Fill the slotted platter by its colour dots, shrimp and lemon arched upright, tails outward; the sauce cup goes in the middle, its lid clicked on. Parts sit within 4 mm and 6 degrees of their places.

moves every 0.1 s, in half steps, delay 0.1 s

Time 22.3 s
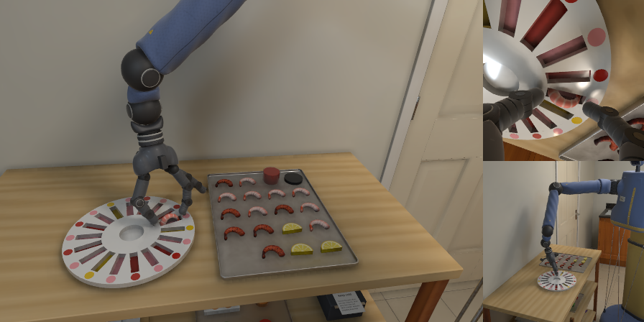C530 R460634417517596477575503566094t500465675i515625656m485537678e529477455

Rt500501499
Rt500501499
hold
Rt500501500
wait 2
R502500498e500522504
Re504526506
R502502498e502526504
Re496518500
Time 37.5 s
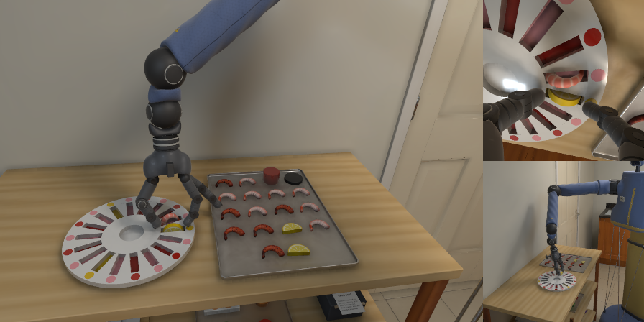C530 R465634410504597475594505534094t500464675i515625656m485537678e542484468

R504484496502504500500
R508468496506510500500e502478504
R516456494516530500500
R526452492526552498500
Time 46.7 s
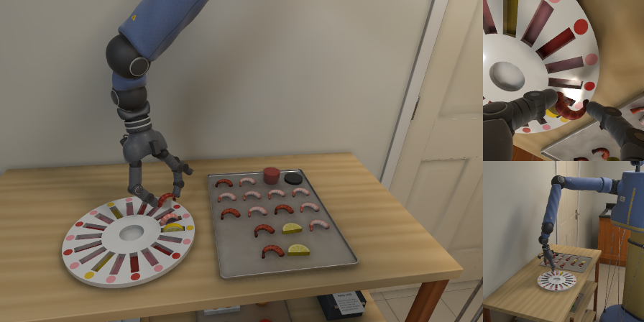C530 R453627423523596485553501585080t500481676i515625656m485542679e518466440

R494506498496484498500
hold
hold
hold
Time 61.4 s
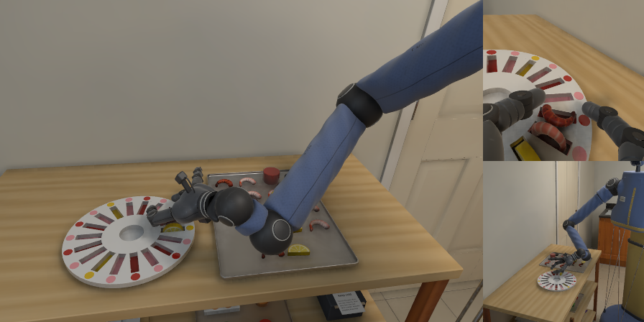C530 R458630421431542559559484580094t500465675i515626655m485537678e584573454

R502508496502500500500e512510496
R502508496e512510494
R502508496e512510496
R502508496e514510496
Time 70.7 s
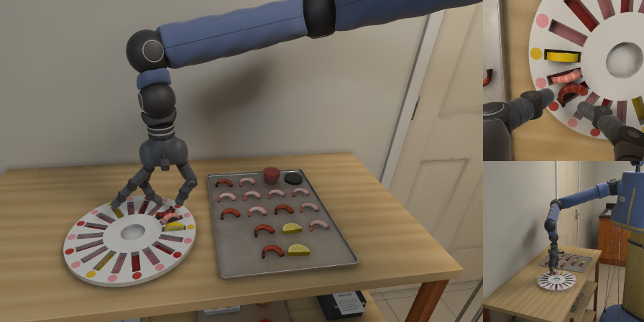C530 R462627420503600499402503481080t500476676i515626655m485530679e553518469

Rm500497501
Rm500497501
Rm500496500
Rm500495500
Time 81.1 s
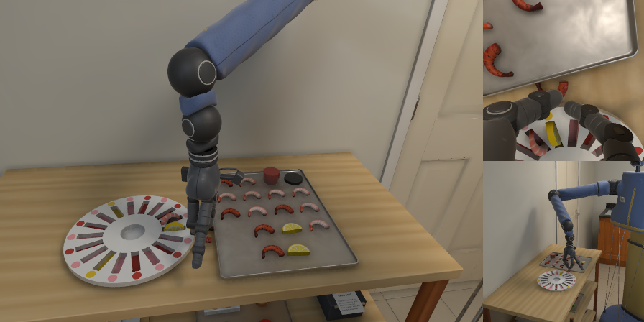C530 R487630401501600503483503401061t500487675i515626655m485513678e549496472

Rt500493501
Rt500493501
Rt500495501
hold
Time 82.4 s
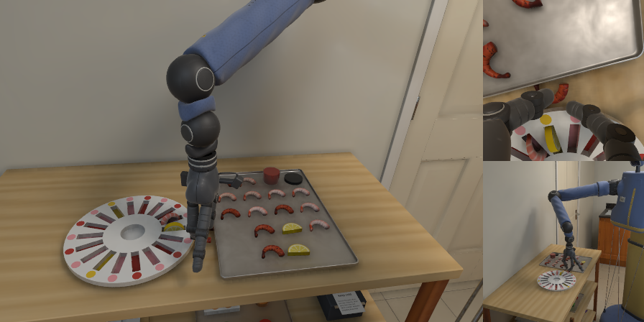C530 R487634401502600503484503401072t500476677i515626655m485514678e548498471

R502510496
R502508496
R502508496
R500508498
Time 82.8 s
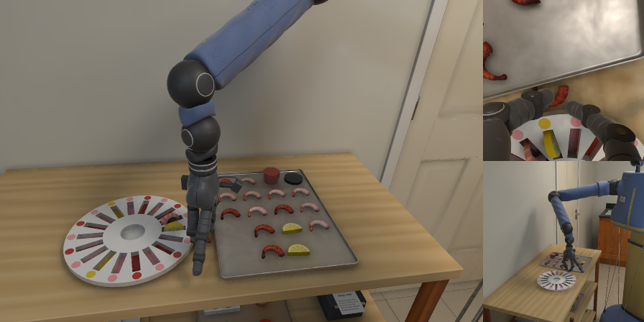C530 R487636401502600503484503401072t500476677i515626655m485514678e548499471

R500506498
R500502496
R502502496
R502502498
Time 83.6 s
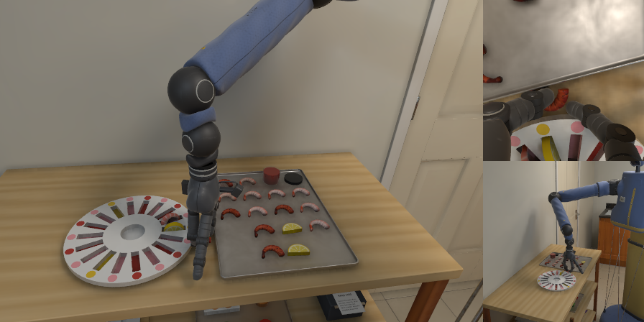C530 R487639401502600502484503401072t500476677i515626655m485514677e548501470

R502498498
hold
R500498498m500501501
hold
Rm500502501
hold
Rt500504500
Rt500506500m500493497
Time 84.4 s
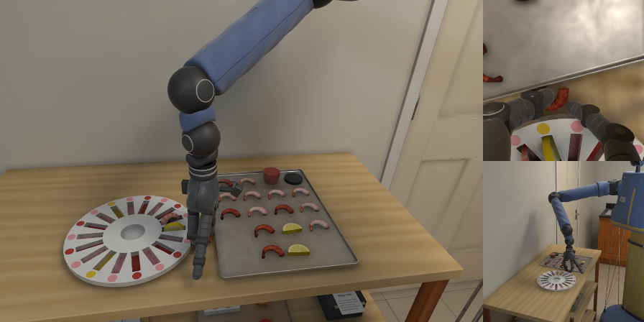C530 R487639402502600502484503401071t500477677i515626655m485514678e548501470

Rt500506499
Rt500507499m500493497
Rt500507499m500494498
Rm500494497
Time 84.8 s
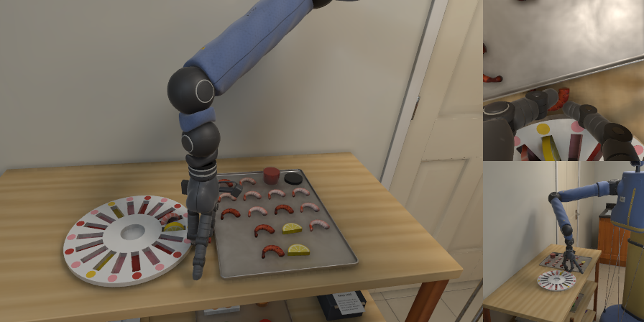C530 R487639402502600503484503401063t500483677i515626655m485510676e548501470

R502498496m500493497
hold
hold
hold
R502494498
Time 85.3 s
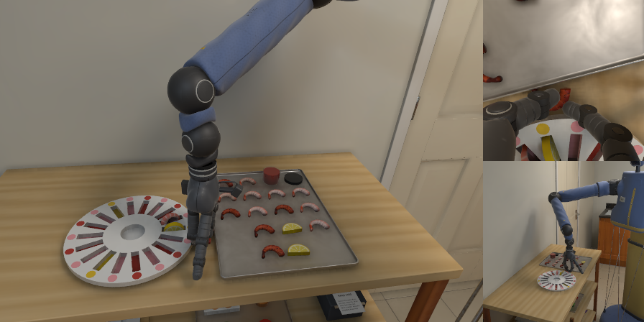C530 R487639401502600503484503401062t500484677i515626655m485510676e548501470

R502488496500502500500
R504474494500508500500
R510464490500520500500
R520466484500542500500
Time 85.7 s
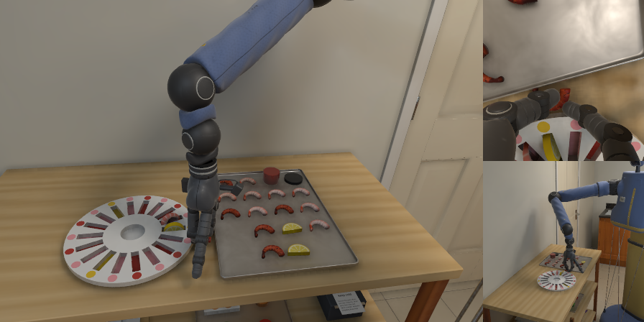C530 R488635401502600502479503402061t500484677i515626655m485509676e549499471

R528476476500564500500m500499500
R534488472500578500500e514520506
R534496470500582498500e512522504
R522500480500554498500
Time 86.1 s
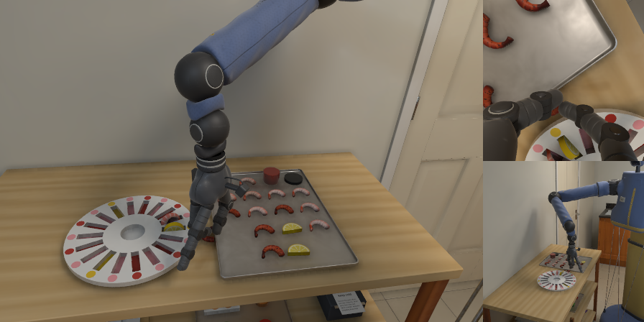C530 R494631396502600501436502424055t500488675i515626655m485505675e552503473

R508500490
R502496496500502500500
hold
hold
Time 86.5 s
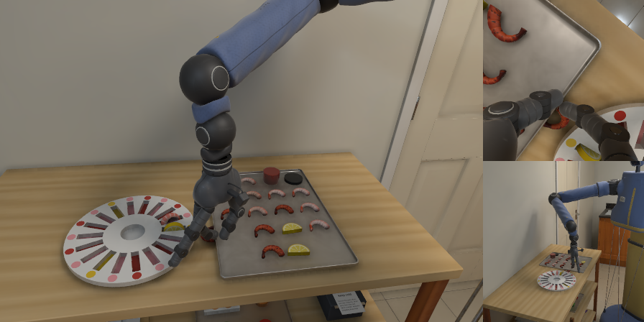C530 R496632395503600501424503435056t500488675i515626655m485505675e552504473

R500490498500492500500
R500484500500480500500
R496484502500454500500
R494486502500430500500
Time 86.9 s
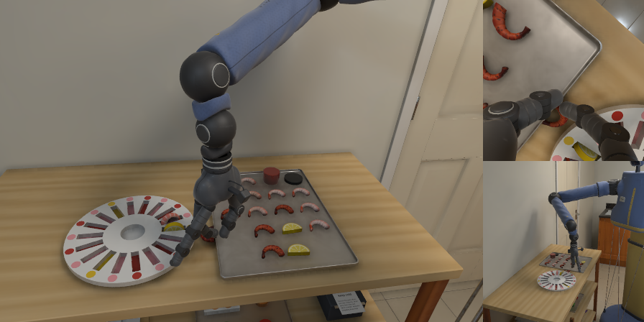C530 R496630395503600501429503430056t500488676i515626655m485505675e552502473

R492492504502416500500e488470498
R492496506502410502500e488470496
R490498504500406500500e492476498
R492498506500406500500e494480498
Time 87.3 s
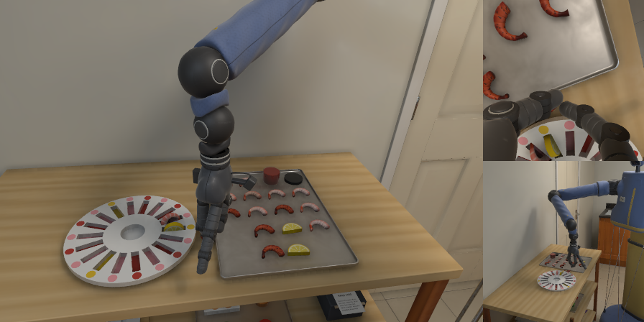C530 R494629397501600503489503401056t500488676i515626655m485505675e549496472

R492498506500406502500e494476498
R494498506500406500500e496476500
R492496506500406500500
R492498506500406502500e496476498
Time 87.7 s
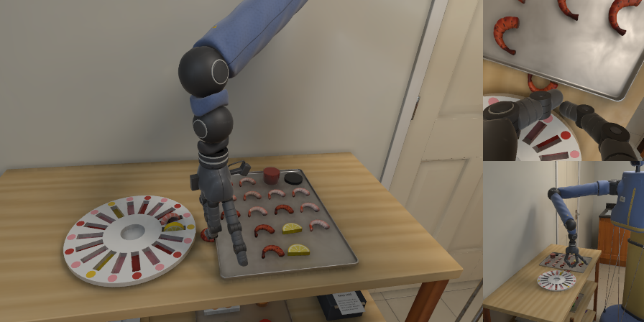C530 R492629398500600503549503413056t500488676i515626655m485505675e548491472

R492500506500406502500e494476496
R490496506500406500500e496472500
R492498506500406500500e496474498
R492498506500404502500
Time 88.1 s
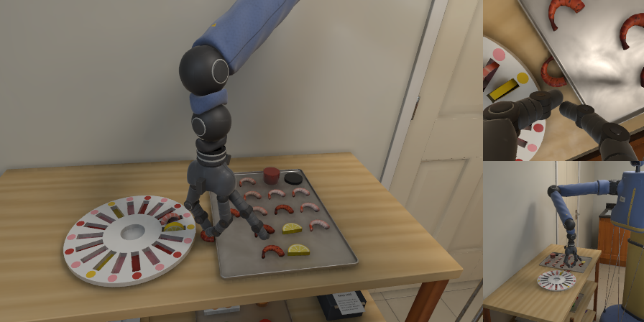C530 R490629400498600502596502474056t500488676i515626655m485505675e546484471

R492498504500406502500
R494498506500406500500e492474496
R492496506500406500500
R490498506500406500500
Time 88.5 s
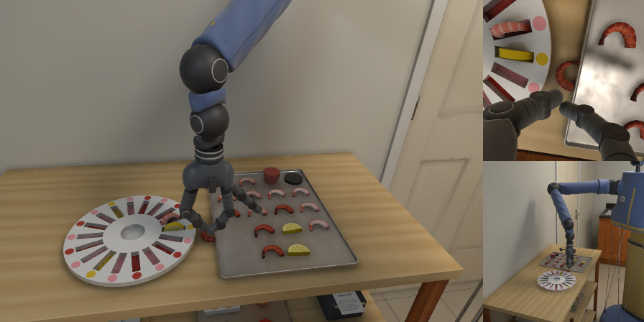C530 R488629402497600500590503543056t500488676i515626655m485505675e544477469

R490498506500406502500e488472488
R492498506500410502500e494486494
R492500506500418500500
R494504504500436500500e522548522
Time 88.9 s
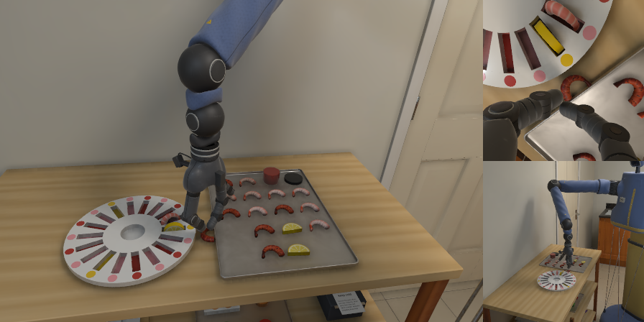C530 R486630403497600498549503587056t500488676i515626655m485505675e542474468

R500510500500460500500
R502508502500482500500
Re510518508
Re512522510
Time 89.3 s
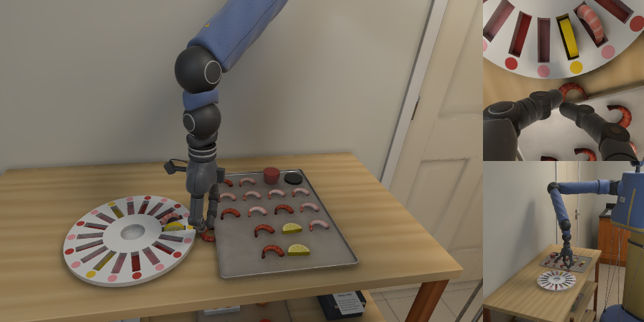C530 R485631405499600497517503598056t500488676i515626655m485505675e545480470

hold
hold
Rt500495500m500507503
hold
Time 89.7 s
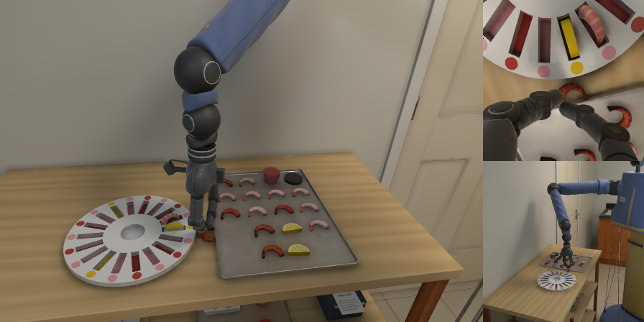C530 R485631404498600497517503598056t500488676i515626655m485506675e545481471

Rt500495500m500506502
Rt500494501m500504501
Rt500494501
Rt500494501
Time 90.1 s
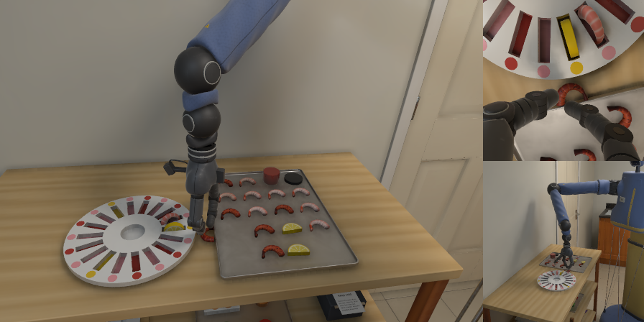C530 R485631404498600497517503598065t500482676i515626655m485513678e545481471

Rm500501500
hold
hold
R502498498502498500500
R502502498502492500500
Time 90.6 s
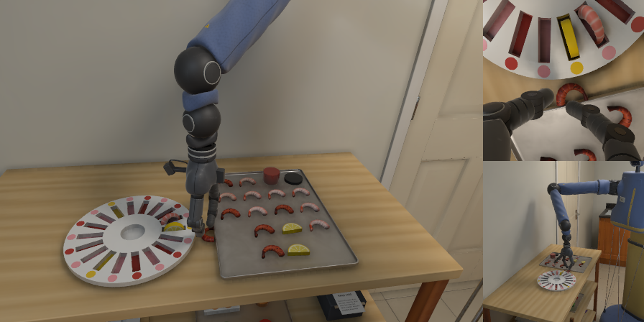C530 R485631404498600497517503598072t500476677i515626655m485514678e545481470

R502506496504486500500
R502508496504484498500
R502508496504484498500e496522496
R502510496502488498500e506532504
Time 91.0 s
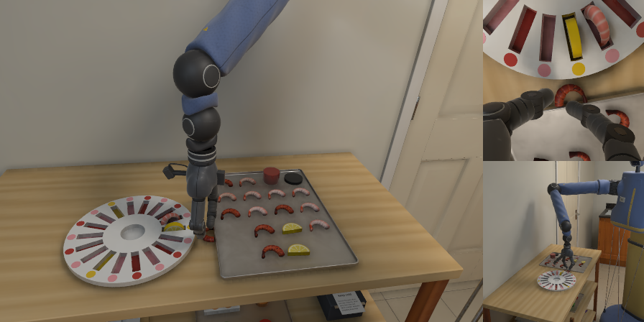C530 R485633404499600499507501600072t500476677i515626655m485514678e543483469

R502510498e508534504
R502510498e506526504
R502508498e504520502
R502508496
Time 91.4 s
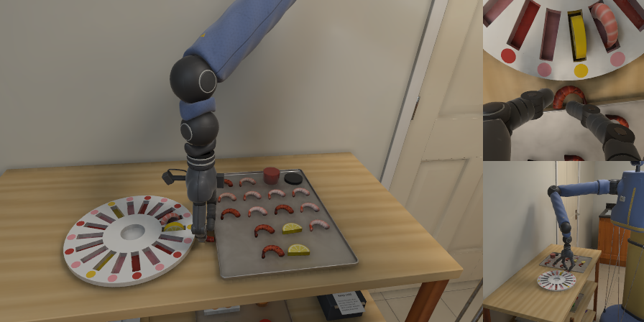C530 R485636404500600500504500600072t500476677i515626655m485514678e544488470

R498506498
R502510496
R502504498
R502502498
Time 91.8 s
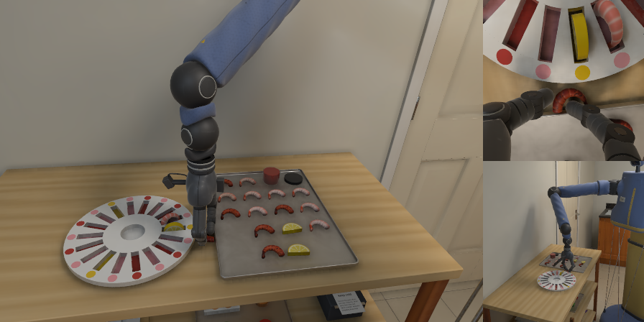C530 R485638404500600500504500600072t500476677i515626655m485514678e544489469

R502502498
hold
Rm500502501
hold
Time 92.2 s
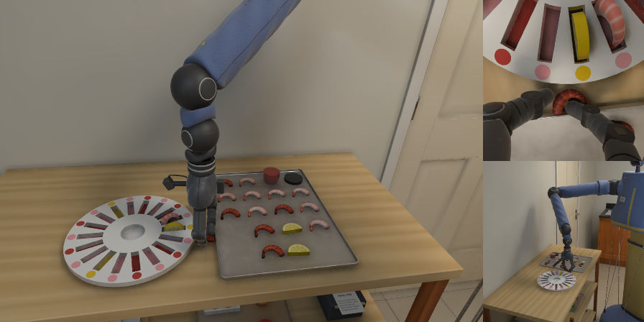C530 R485639404500600500504500600072t500476677i515626655m485514678e544490469

Rm500503502
Rt500504501m500501501
Rm500495499
Rt500505500m500494498
Rt500506499m500493497
Rt500506499m500493497
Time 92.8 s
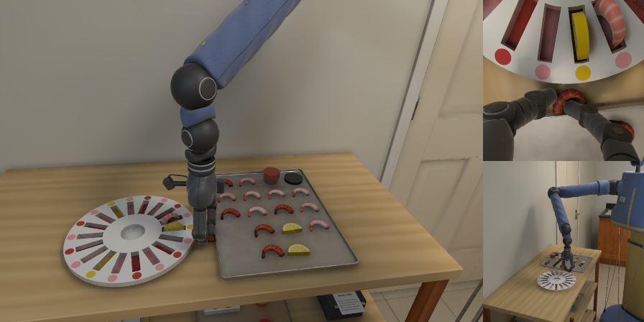C530 R485639404500600500504500600065t500481677i515626655m485510677e544490469

Rm500494497
Rm500494498
R500498498t500504499m500495499
hold
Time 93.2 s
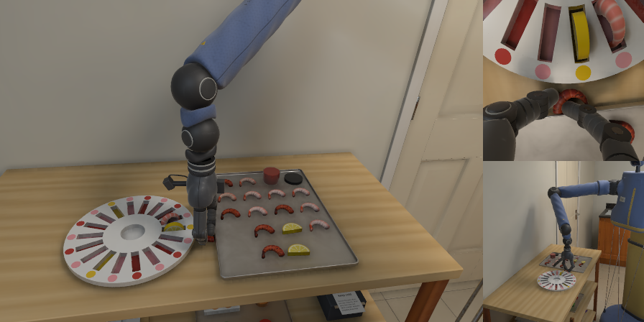C530 R485639404500600500504500600063t500482677i515626655m485509676e544490469

Rm500497499
hold
hold
R500498492
R498498484502502500500
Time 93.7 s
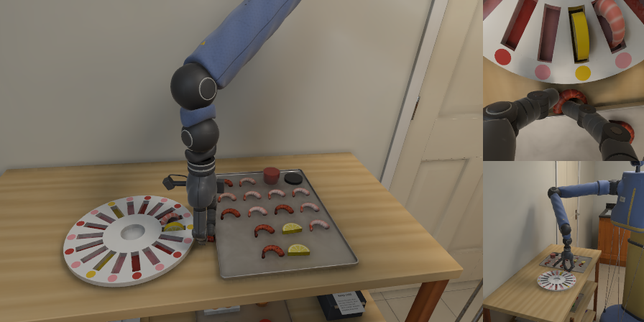C530 R485639404500600500504500600062t500483677i515626655m485509677e544490469

R494498474502506500500
R492496464500510500500
R495496460500516500500
R495498458500522500500
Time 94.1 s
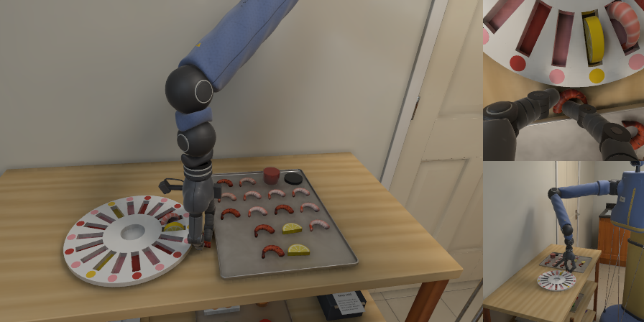C530 R484638398500600500511500599062t500483677i515626655m485509677e540491466

R495498456500528500500
R497498458500534500500
R497498458500544502500
R497498458500552500500
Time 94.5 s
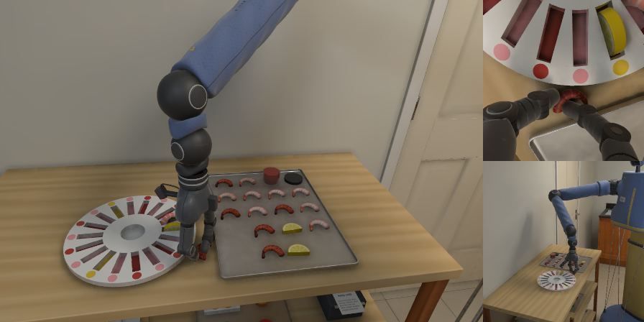C530 R482638389500600500537500593062t500483677i515626655m485509677e537496462

R499498460500560500500e488524484
R498498466500568500500
R500498474500574500500
R504498478500576500500
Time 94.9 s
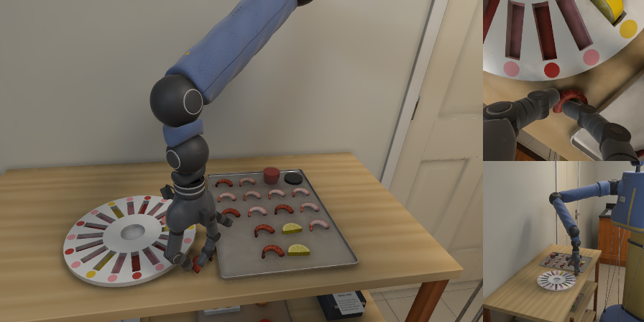C530 R482638382500600500577500564062t500483677i515626655m485509677e536502460

R504496486500576500500
R506498490500578500500
R506498492500578500500
R506498494500576498500e510520504
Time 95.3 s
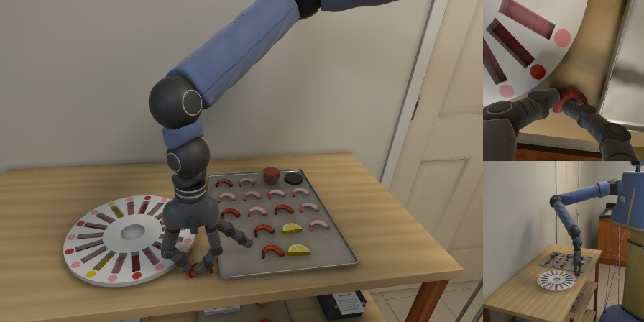C530 R483638380500600500599500511062t500483677i515626655m485509677e539508461

R506498498502576498500
R506498500502576500500
R510498500500578500500
R510498502500578500500
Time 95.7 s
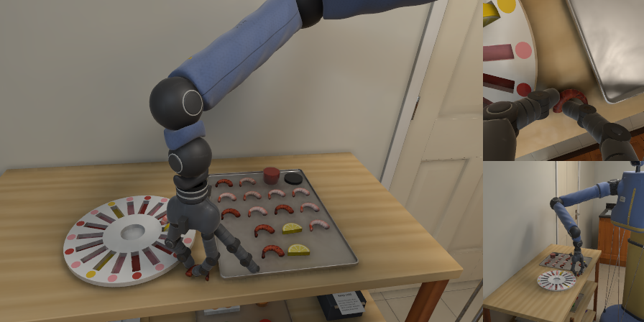C530 R484638380500600500589500455062t500483677i515626655m485509677e541513462

R510498506500576500500e518518510
R508498506500576500500e504488508
R508498506500576500500e504486508
R506498506500576500500e512504508
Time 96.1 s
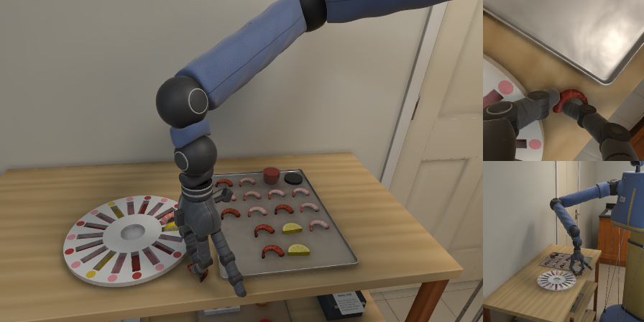C530 R486638382500600500556500417062t500483677i515626655m485509677e543514463

R508498508500574498500
R506498508500568498500
R504498504500552500500e506498506
R502498500500534500500e492474502
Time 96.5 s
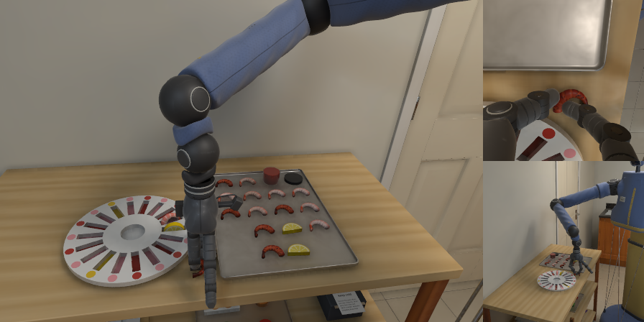C530 R487639384500600499507499400062t500484677i515626655m485509677e546516465

R502498498500516500500
hold
hold
hold
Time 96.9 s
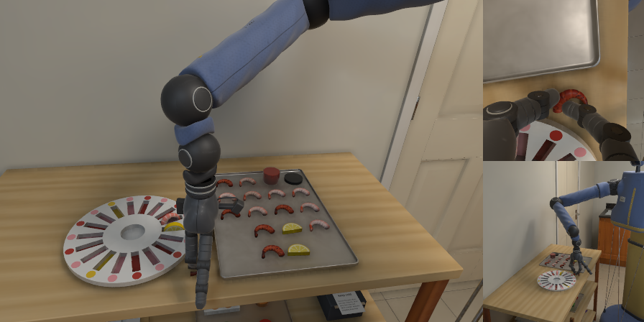C530 R487638384500600499496499400062t500484677i515626655m485509677e545513465

Rt500497499m500503500
hold
Rt500497499m500503500
Rt500496499m500504500
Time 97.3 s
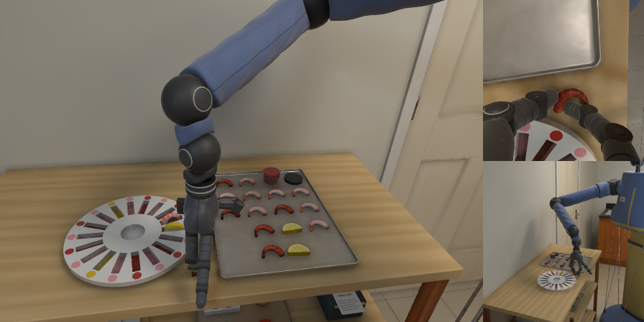C530 R487638384500600499496499400066t500481676i515626655m485512677e545513465

Rt500494500
Rm500502501
Rt500498501
hold
